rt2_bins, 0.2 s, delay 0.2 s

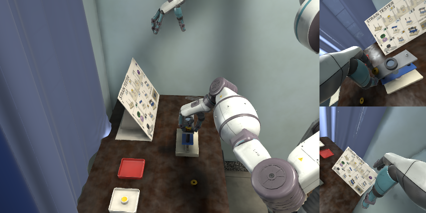R 529 -623 471, 0 0 -100, 100 0 0, 119, tips 21 -14 152, 30 130 154, 6 130 155. L 518 -199 171, 2 -1 -100, -97 24 -2, 16, tips 22 -33 153, 22 -85 155, 9 -54 93. Base. Camera 786 710 976, -12 -80 -59, -99 16 -2

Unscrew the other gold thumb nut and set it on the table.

0 128 128 128 128 128 128 0 128 128 128 128 128 128 128 128 128 128 128 128 128 128 128 223 128 128 128 128 128 128 128 128 128 128 128 128
